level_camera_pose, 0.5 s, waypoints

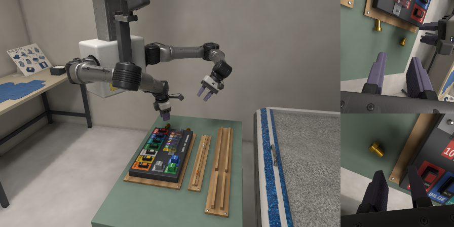R -42 613 1220, 11 99 13, 34 8 -94, 32. L 158 512 1242, -60 77 -20, -80 -60 8, 33. Base. Camera 705, -1 44 90, 100 2 0
R489653555511599513534508406032 L539628561440577480420440508033 B500500500

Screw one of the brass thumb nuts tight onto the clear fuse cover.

R489662566514598516574500433030 L539627560427564475454427449033
